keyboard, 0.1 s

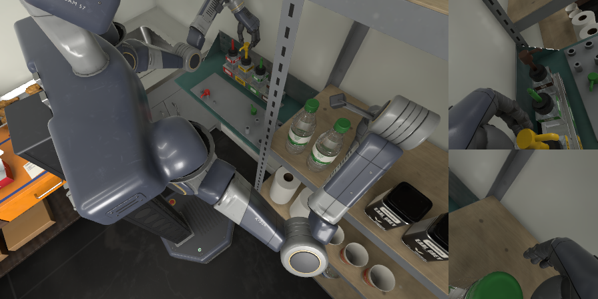R 314 514 309, 0 100 0, 58 0 81, 96, tips 15 -12 123, 21 106 124, 4 106 125, -13 107 122, -28 104 102. L 56 629 865, -5 100 -2, -88 -4 48, 20, tips 15 -28 124, 24 -63 126, 6 -63 125, -10 -43 56, -22 -42 51. Base. Camera 1744, -6 87 49, 100 7 0

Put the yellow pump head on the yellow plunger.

L> d1 f3 x15
